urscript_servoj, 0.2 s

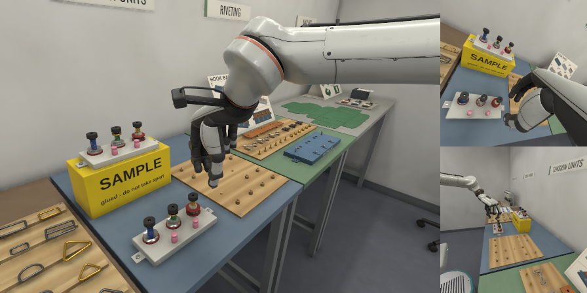R joints -2 -7 103 -49 69 36, 586 -60 155, 1 0 -100, 74 -67 1, 44, tips 21 34 177, 33 99 178, 9 99 178, -14 57 94, -30 56 84. Torso joints 334. Camera 369 363 441, 37 -83 -42, -90 -43 5
servoj([-0.0343, -0.1146, 1.7963, -0.8487, 1.1992, 0.6197])
rq_move(173)
set_thumb([0.021, 0.034, 0.177])
set_index([0.033, 0.099, 0.178])
set_middle([0.009, 0.099, 0.178])
set_ring([-0.014, 0.057, 0.094])
set_little([-0.030, 0.056, 0.084])
set_torso([0.334])

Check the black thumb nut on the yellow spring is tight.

halt
